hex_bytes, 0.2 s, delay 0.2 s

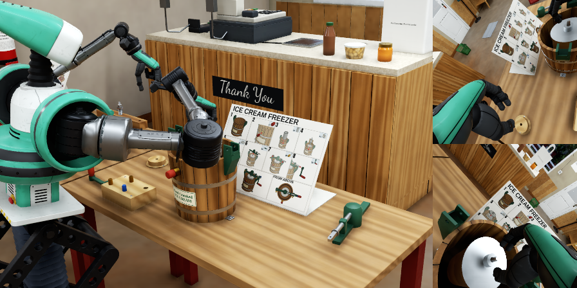R -72 576 1591, 8 99 -6, 58 0 82, 40, tips 15 19 124, 24 74 125, 6 75 125, -10 40 66, -22 39 60. L -272 503 1883, -16 99 -1, -98 -16 -9, 24, tips 15 -27 125, 24 -67 125, 6 -67 126, -10 -40 66, -22 -39 60. Base. Camera 846, -2 36 93, 100 4 0

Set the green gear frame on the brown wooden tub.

64E87D7B080080080094E800800800800800800800800800800800800800800800800800800800800800BDC800800800800800800800800800800800800800800800800800800
